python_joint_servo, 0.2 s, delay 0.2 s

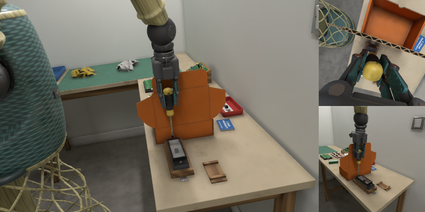R joints 150 3 24 126 -23 -28 131, 564 -38 209, 0 7 -100, 100 -1 0, 31. Torso joints 656. Camera 456 -809 549, 9 90 -42, 98 -15 -12
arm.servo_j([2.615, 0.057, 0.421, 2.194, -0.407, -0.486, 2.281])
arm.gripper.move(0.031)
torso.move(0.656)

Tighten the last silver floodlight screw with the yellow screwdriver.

arm.servo_j([2.626, 0.066, 0.431, 2.195, -0.439, -0.510, 2.288])
arm.gripper.move(0.022)
